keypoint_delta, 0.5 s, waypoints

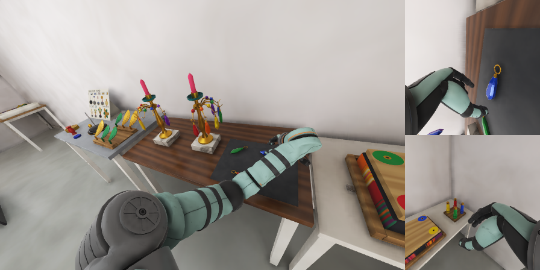R 472 31 -225, 12 82 55, 98 0 -22, 36, tips 12 15 105, 18 63 106, 4 64 106. L 211 464 465, -57 75 33, -50 0 -86, 33, tips 13 -8 105, 13 -70 106, 5 -36 62. Base. Head 52 27. Camera 511, -12 58 81, 98 20 0

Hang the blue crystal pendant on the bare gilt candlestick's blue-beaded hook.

R499500500501499501501499501t500500500 L500501501498502496503502503t500500500i500500500m500500499 B500500500
